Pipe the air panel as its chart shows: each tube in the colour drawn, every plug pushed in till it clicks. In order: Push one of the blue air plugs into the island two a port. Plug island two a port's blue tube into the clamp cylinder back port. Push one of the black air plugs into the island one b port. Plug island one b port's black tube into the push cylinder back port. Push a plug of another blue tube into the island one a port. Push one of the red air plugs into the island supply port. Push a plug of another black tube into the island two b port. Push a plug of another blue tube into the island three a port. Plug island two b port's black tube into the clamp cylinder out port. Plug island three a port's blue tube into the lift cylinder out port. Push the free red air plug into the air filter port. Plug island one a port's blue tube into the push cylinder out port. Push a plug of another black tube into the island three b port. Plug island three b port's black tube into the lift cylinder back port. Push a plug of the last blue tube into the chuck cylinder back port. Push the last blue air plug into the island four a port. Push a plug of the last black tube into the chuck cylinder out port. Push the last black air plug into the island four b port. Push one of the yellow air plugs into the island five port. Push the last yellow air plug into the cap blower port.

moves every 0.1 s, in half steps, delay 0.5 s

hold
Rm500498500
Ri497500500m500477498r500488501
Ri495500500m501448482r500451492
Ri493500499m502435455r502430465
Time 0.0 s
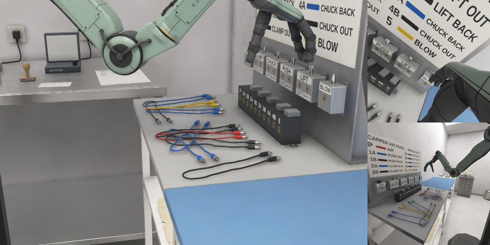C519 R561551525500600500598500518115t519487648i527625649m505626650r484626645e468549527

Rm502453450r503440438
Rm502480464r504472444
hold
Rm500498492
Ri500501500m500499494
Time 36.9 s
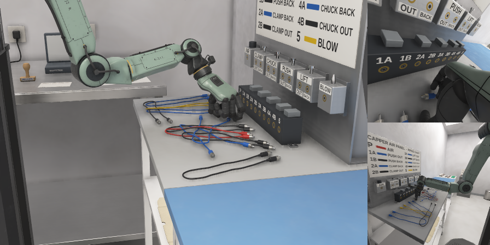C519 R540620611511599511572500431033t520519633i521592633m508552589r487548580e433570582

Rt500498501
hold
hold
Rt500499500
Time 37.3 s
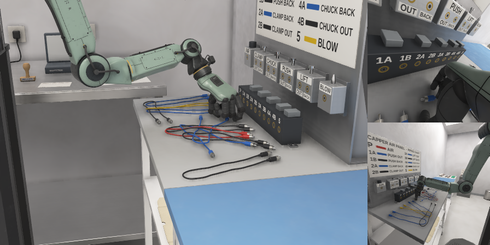C519 R540620611511599511572500431034t520519633i521592633m508552589r487548580e433570581

hold
R498504501t500501498i500498498
R498490501t501505497i501495497
R500472500500498500500t502509497i502492498
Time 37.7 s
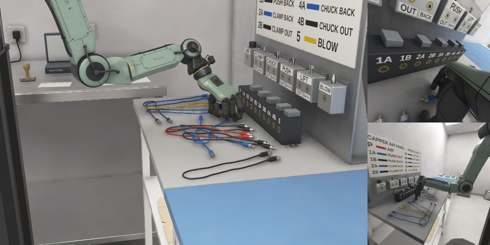C519 R540620611511599511572500431033t520520633i521592633m508552589r487548580e433570582

R500456497500496500500t501511498i501490499
R499448493500494500500t501509499i501495500
R500450484500480500500i500495500
R498458476500466500500t501500500i501496500
R499474473502454499500t500499500
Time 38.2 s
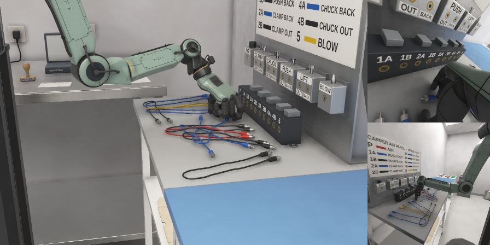C519 R540620611511599511572500431031t521521631i522590632m508552590r487548580e433570582

R500488474502444499500t500501500
R500500477502444499500t500504500i500499500
R500508477502452499500t500504498i500495498m500500499r500500499
R502516483502466499500t500501500i500499500m499500500r500500501
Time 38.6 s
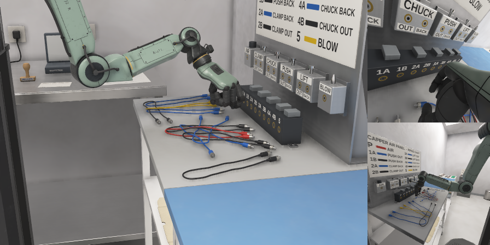C519 R540609610510599512577500437015t522533629i523581631m508552589r487548580e432570580

R501522492502482499500t500501499i500498499r500501500
R499518498500492500500t500500501i500502501m500500501r500500501
hold
hold
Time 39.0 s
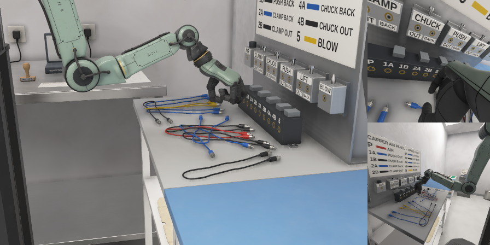C519 R539606604505599516596500471012t522534629i524578631m508552590r487548580e427572574

R501502502
R502512509500502500500
R502524519500504500500
R504532527500504500500
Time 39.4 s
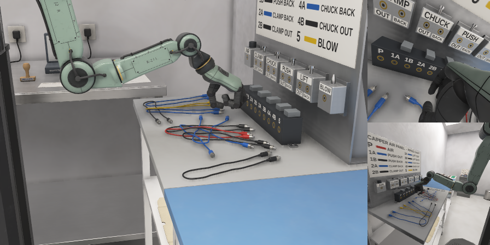C519 R539610602502599517599500488009t522536628i524575630m508552589r487549580e425572572

R505536529500504500500
R504532520
R502528512502502499500
R501522504
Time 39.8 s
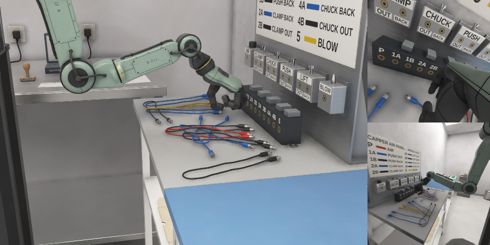C519 R539611603502599517599500488009t522536629i524577631m508552590r487548580e426572573

R500518500
R500510500
hold
hold
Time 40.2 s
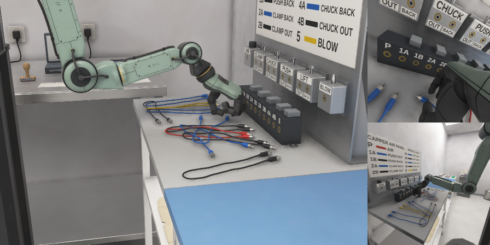C519 R540618608502599517599500485009t522536629i524577631m508552590r487548580e426572574

R500504500
hold
Rt500503500i500496500
R500506500t500505500i500495500
